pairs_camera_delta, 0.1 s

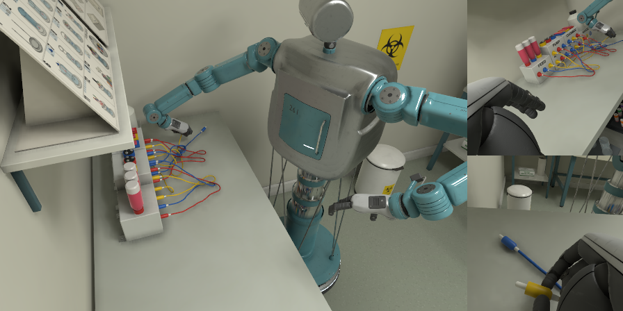R -243 -104 1606, 0 35 94, 98 19 -7, 2, tips 17 34 106, 18 57 108, 6 45 63. L 336 163 943, -9 48 87, 98 21 -1, 96, tips 15 12 123, 21 -106 124, 4 -106 125. Base. Camera 978, 0 -77 -64

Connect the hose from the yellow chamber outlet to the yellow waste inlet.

R: position x=+4 y=-4 z=-15 rotation rx=+0.3 ry=+13.8 rz=+12.8 grip=-1 thumb thumb_x=+1 thumb_y=+9 thumb_z=-4 index index_x=+1 index_y=-8 index_z=-4 middle middle_x=+0 middle_y=+0 middle_z=+0 | L: position x=+0 y=+0 z=+0 | base forward=+0 left=+0 turn_left=+0.0
